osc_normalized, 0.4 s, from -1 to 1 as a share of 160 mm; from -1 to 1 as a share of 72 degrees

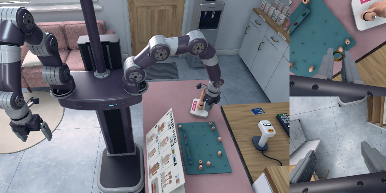R 342 -230 409, 0 0 -100, 0 100 0, 94. L 40 619 193, 0 0 -100, -62 79 0, 21. Base. Camera 834 220 1105, -71 1 -70, 4 100 -3

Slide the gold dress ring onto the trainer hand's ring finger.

[0.000, 0.001, 0.000, 0.000, 0.000, 0.000, -1.00, -0.387, 0.053, 0.294, 0.003, -0.003, -0.257, 1.00, 0.000, 0.000, 0.000]
